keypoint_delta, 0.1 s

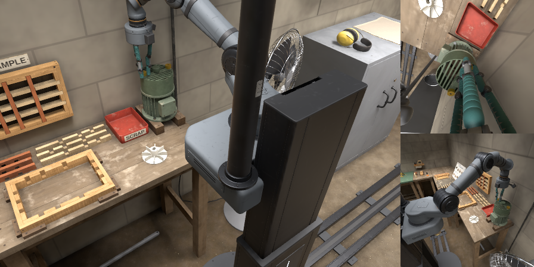R -224 658 1185, 0 100 0, -96 0 -29, 24. Base. Camera 915, 1 64 77, 100 -1 0

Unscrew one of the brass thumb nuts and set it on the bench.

R499500499511500492487500510
